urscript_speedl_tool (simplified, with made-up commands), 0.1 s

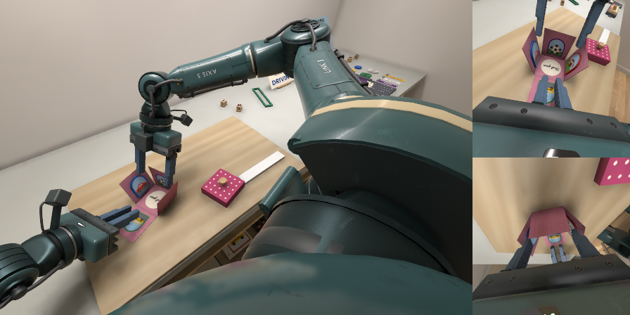R -203 391 337, -19 91 -36, 90 1 -44, 77. L -245 426 251, 37 53 76, 90 -1 -43, 14. Base. Head -54 45. Camera 483, 0 70 71, 100 0 0

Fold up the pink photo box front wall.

right: speedl(in_tool([0.000, 0.000, 0.000, 0.00, 0.00, 0.00]), a=5)
right: rq_move(54)
left: speedl(in_tool([0.000, 0.000, 0.000, 0.00, 0.00, 0.00]), a=5)
left: rq_move(222)
set_base([0.000, 0.000, 0.00])
set_head([0.00, 0.00])
